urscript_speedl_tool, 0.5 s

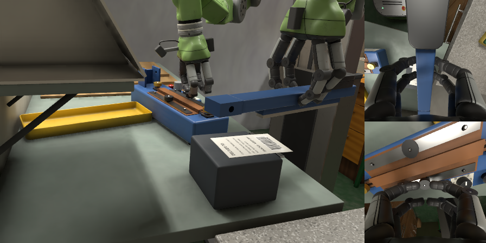R 48 216 783, 16 99 4, -24 0 97, 16, tips 18 -16 130, 18 16 130, -18 10 128, -18 -10 129. L 203 132 518, 0 100 0, 52 0 -86, 29, tips 19 22 146, 18 -23 146, -18 -23 146, -18 22 146. Base. Camera 292, 2 35 94, 100 -5 0

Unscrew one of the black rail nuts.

speedl(in_tool([0.015, 0.027, -0.003, -0.31, 0.00, -1.81]), a=5) # right
rq_move(230) # right
set_thumb([0.000, -0.001, 0.000]) # right
set_index([0.000, 0.009, 0.004]) # right
set_middle([0.000, 0.000, 0.000]) # right
set_ring([0.000, 0.000, 0.000]) # right
speedl(in_tool([0.000, 0.000, 0.000, 0.00, 0.00, 0.00]), a=5) # left
rq_move(226) # left
set_thumb([0.000, 0.000, 0.000]) # left
set_index([0.000, 0.000, 0.000]) # left
set_middle([0.000, 0.000, 0.000]) # left
set_ring([0.000, 0.000, 0.000]) # left
set_base([0.000, 0.000, 0.000])
